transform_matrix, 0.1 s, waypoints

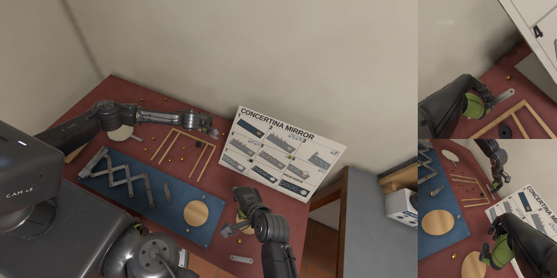R 290 -355 159, 0 1 -100, 81 58 1, 10, tips 18 29 106, 18 65 108, 6 43 74, -10 40 66, -21 39 60. L 596 -102 60, 4 -1 -100, -100 8 -4, 1, tips 15 -38 124, 24 -52 125, 6 -55 125, -10 -41 57, -21 -40 52. Base. Camera 77 -300 838, 52 18 -84, 41 -91 6
right matrix: -0.582 0.813 0.003 0.290 0.813 0.582 0.009 -0.355 0.006 0.007 -1.000 0.159; gripper: 0.010; thumb: 0.018 0.029 0.106; index: 0.018 0.065 0.108; middle: 0.006 0.043 0.074; ring: -0.010 0.040 0.066; little: -0.021 0.039 0.060
left matrix: -0.079 -0.996 0.042 0.596 -0.997 0.079 -0.010 -0.102 0.007 -0.043 -0.999 0.060; gripper: 0.001; thumb: 0.015 -0.038 0.124; index: 0.024 -0.052 0.125; middle: 0.006 -0.055 0.125; ring: -0.010 -0.041 0.057; little: -0.021 -0.040 0.052
base: 0.000 0.000 0.000

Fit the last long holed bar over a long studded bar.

right matrix: -0.582 0.813 0.004 0.290 0.813 0.582 0.007 -0.354 0.003 0.007 -1.000 0.159; gripper: 0.011; thumb: 0.017 0.029 0.106
left matrix: -0.167 -0.985 0.038 0.587 -0.986 0.167 -0.013 -0.100 0.006 -0.040 -0.999 0.077; gripper: 0.000; thumb: 0.016 -0.045 0.121; index: 0.023 -0.050 0.124; middle: 0.006 -0.051 0.123; ring: -0.010 -0.041 0.058; little: -0.021 -0.041 0.052
